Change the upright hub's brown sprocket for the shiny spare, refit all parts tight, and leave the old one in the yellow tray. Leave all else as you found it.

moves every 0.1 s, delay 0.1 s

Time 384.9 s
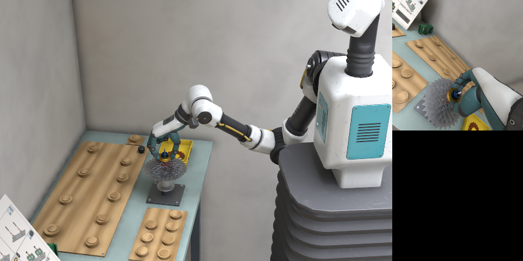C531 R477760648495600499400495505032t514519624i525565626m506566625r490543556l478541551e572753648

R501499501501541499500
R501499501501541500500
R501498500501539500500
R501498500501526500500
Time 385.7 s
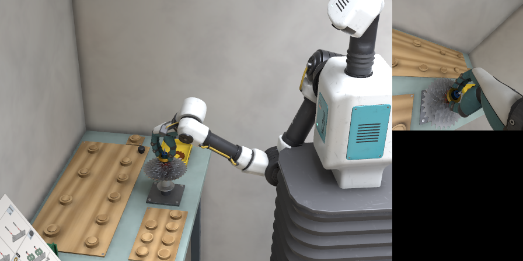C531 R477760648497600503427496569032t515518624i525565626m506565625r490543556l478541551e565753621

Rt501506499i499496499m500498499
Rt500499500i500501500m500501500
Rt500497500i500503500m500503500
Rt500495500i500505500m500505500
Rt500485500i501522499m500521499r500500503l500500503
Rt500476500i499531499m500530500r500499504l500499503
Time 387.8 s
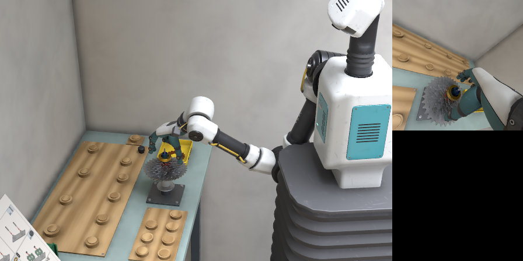C531 R479761648493600504414492550091t514494624i523600625m506599626r490540566l478539559e571756626

R507501499501479503500
R507501499501479503500
R507500499501478504500
R508501500500479504500
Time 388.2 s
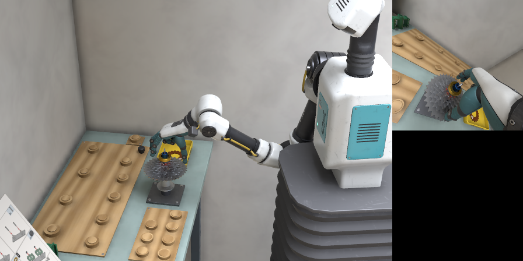C531 R481762648488599503404488525091t514494624i523600625m506599626r490540566l478539559e579757637

R508501500500480503500
R506500499499483502500
R504500498499487502500
R503499498499493501500
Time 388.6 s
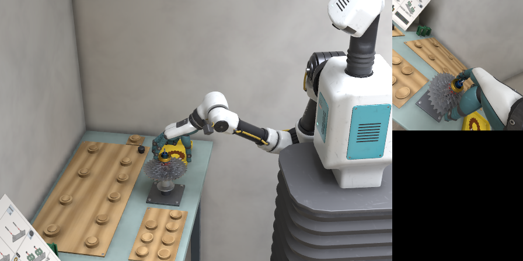C531 R484763648484599500401484498091t514494624i523600625m506599626r490540566l478539559e587754654

R502499499500497501500
R502498499
R503499500
R505499500
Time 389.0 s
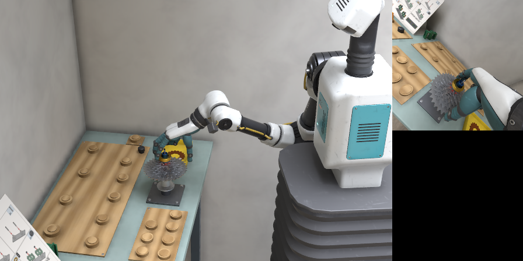C531 R485763648482598498402482492091t514494624i523600625m506600626r490540566l478539559e589752659

R505499501i500499500
R506499510
R507499519i500496501m500497500
R512499523i499494502m500496500
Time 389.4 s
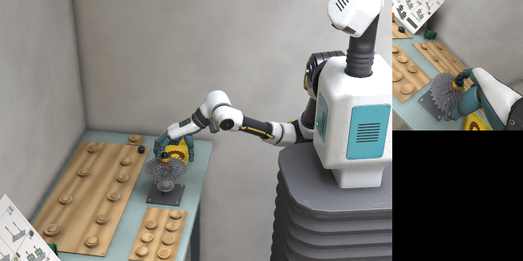C531 R486763650482598498402482492095t514494624i525605624m506602625r490540566l478539559e592748667

R516499517i498490503m500498500
R520499505i498487503
R520500493i500486503m500501500
R518500481i501487503
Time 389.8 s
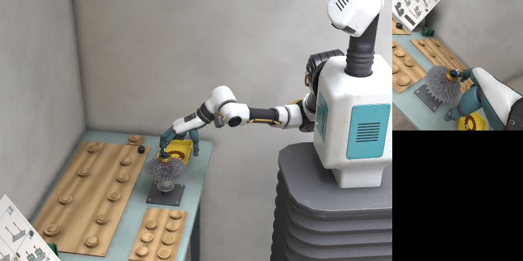C531 R490763656482598498402482492093t514494625i522605624m506599625r490540566l478539559e598741678

R513499473
R505500468i504497501
R497499470i502504499
R489500474i501507499
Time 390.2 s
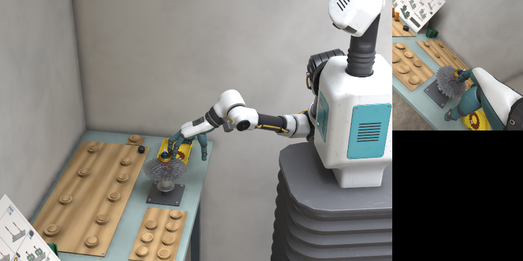C531 R496763648482598499402482493084t515494625i523592627m504594625r490540566l478539559e600752660

R483501481m503509500
R479501492i500504499m502512500
R478501504m501515500
R481500517m499513499
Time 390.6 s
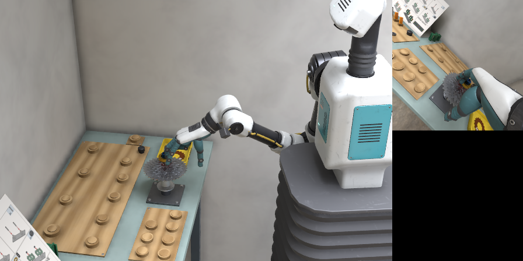C531 R492763641482598498402482492087t515494625i524599626m508593626r490540566l478539559e594756649

R486499526m498509499
R495499530m497503499
R503499529m496498500
R510499524m498494500
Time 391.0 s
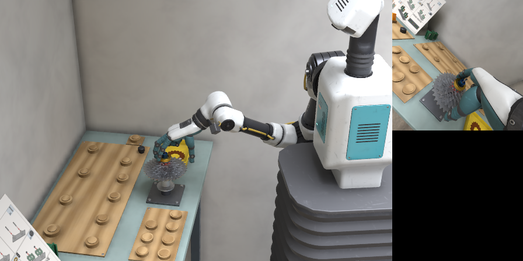C531 R486763649482598498402482491096t515494625i526603624m508607625r490540566l478539559e591751662

R516499517i497491503m499494501
R520499505i498488503m500495501
R521499494i499487504
R518499482i501487503
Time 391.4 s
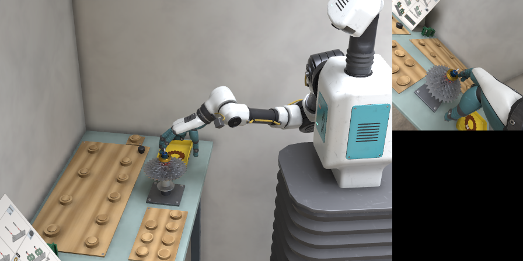C531 R490763656482598498402482492094t514494625i522606624m506601625r490540566l478539559e598741678

R513499473i502491502
R505500468
R497499469i503503500
R489500474i502506499
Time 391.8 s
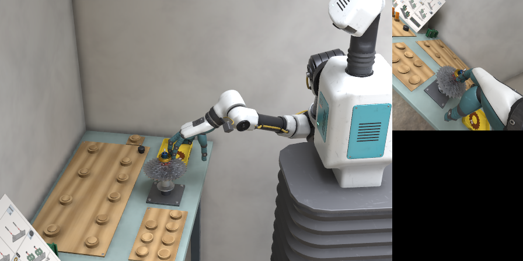C531 R496763647482598499402482493084t515494625i522592627m504594626r490540566l478539559e600752660

R483501481i501506499m503509500
R479501493m503512499
R478501505m501514499
R481500517m500512499
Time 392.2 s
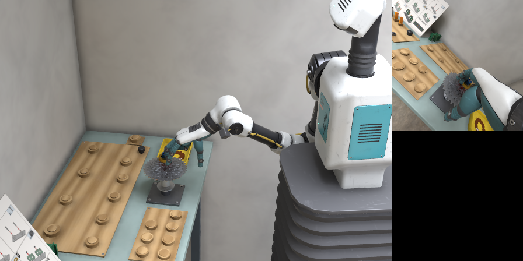C531 R492763641482598498402482492087t515494625i524599626m508593626r490540566l478539559e594756648

R486499526m498509499
R495499530m497503500
R503499529m496498500
R511499524m498495501
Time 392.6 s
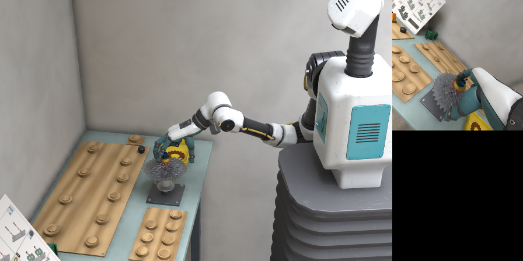C531 R486763649482598498402482491096t515494625i526603625m508607624r490540566l478539559e591751662

R516499517i497491502m499494501
R520499506i498488503m500495501
R521499494i500487503
R518499482i502488502
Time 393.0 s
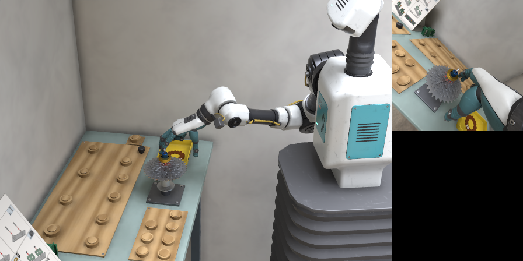C531 R490763656482598498402482492094t514494625i521605624m506601625r490540566l478539559e598741678

R513499473i502492501m500499500
R505500468i505497501
R497500470i503503500
R489501474i501505500
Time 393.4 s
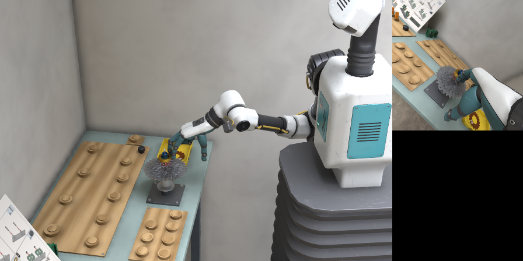C531 R496763649482598499402482493085t515494625i522593626m503595626r490540566l478539559e601749666

R483501481i500505499m503509500
R479501493i500504499m503512499
R479501505m501514499
R482500518m500512499
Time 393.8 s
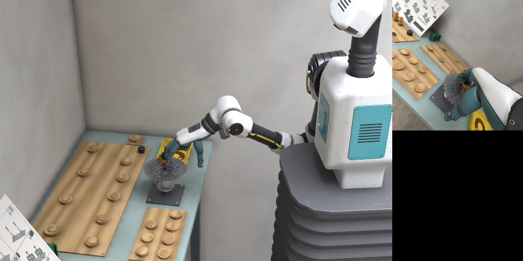C531 R492763641482598498402482492087t515494625i524598626m508594626r490540566l478539559e594756648

R486499524m498508499
R493498520
Rm496497500
Ri498498501m498495501
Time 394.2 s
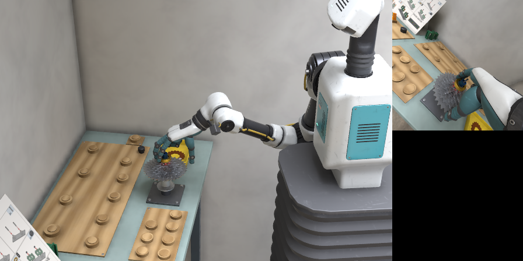C531 R486763648483598498402482491095t515494625i526602625m508606624r490540566l478539559e591752660

Ri497496501m499494501
Rm500493501
R501499502i497495501m500493501
R502500505m500493501
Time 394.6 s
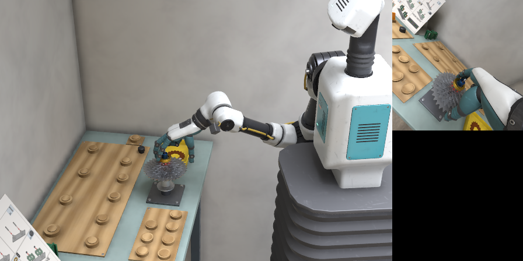C531 R486763648483598498402482491094t514494625i525602625m506604625r490540566l478539559e591752659

R503500507i497495501m501492501
R503500508
R504500508i497493502m501492501
R504499508i497491502m500493500
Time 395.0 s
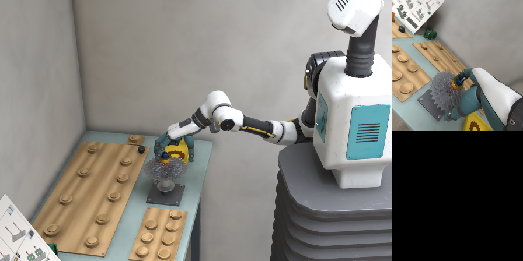C531 R486763649482598498402482491093t515494625i524603624m506601625r490540566l478539559e591751663

R505499507i498489503
R504499507i498487503
R504500506i499486503m501500500
R505500506i500485503m500504500
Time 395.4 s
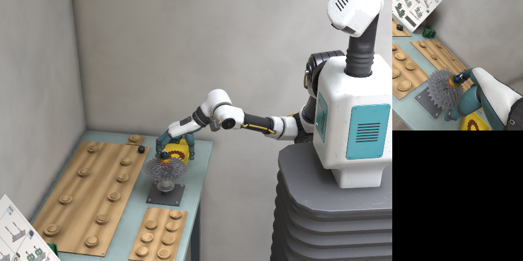C531 R486763652482598498402482492091t515494625i522605624m506594625r490540566l478539559e593748668

R507500505i501485503m500505500
R508499504i501485503
R508500503i502485502
R508500502
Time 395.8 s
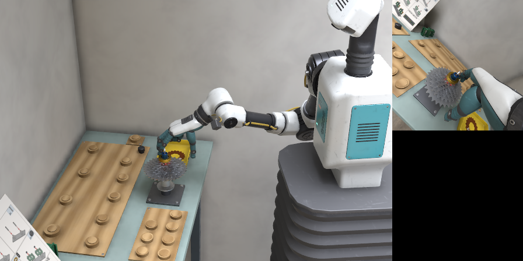C531 R487763655482598498402482493091t515494625i521601625m506599625r490540566l478539559e595745672

R508500502
R507499501i503493501
R506499499i504497501
R506499497i504501501
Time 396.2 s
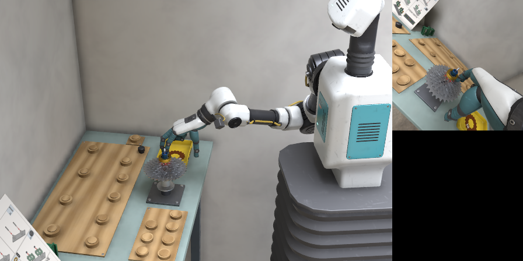C531 R490764656482598498402482493085t515494625i522589626m506599625r490540566l478539559e597742677

R505499496i503504500
R506499495i504504500
R506499494i504505499
R506498493i505505499
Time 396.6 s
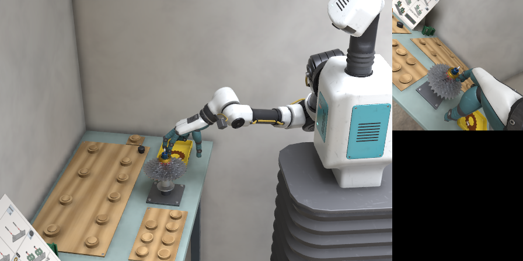C531 R492764656483598499402482493087t515494625i522592627m506599625r490540566l478539559e599741678

R505498492i505505499
R503498491i505506499
R502498490i505507498
R501498490i506509498
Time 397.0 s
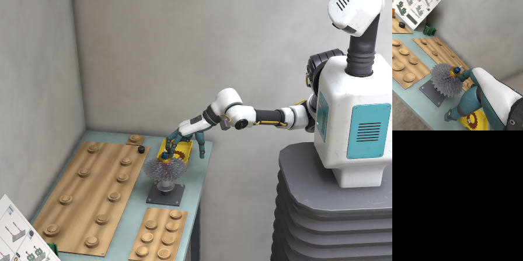C531 R495764655483598499402483493087t515494625i523593627m506599625r490540566l478539559e601742677

R500498490i506510498
R500498491i505512497
R499498492i503512497
R499498492i502513497
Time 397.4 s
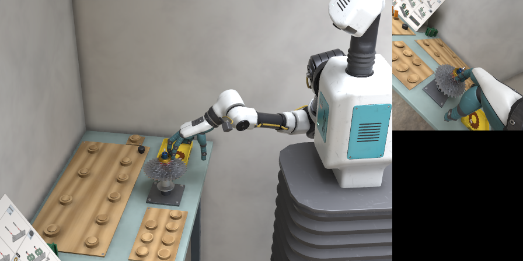C531 R496764652483598498402483493088t515494625i526594627m506599625r490540566l478539559e602745673

R499498492i502513497
R499498491i501513496
R497498491i501513496
R496498491
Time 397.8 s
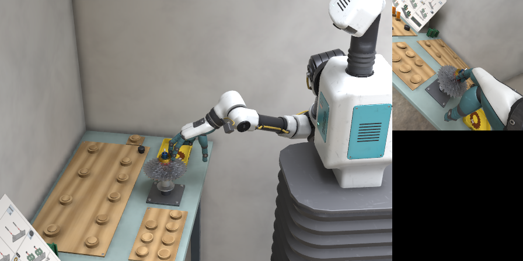C531 R497764650483599498402483492089t515494625i525598626m506598625r490540566l478539559e602747668

R498499500500500500500m502503500
R498499502i501512497
Rm502504500
hold
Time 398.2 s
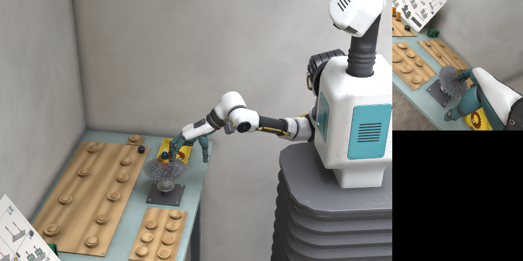C531 R497764649483599499402483493090t515494625i526600626m507598626r490540566l478539559e602748668

Ri498510496
Rm501503500
R495498500i497510495m501503499
R497498501501500501500m501504499
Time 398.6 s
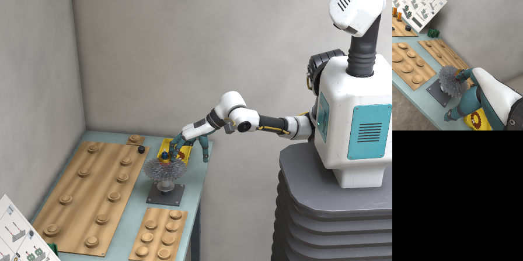C531 R497764649483599498402483492090t515494625i526600625m506598626r490540566l478539559e602747668

R498498498i496509496
R497497485i496509497
R493497472i496508498m500504500
R483497466
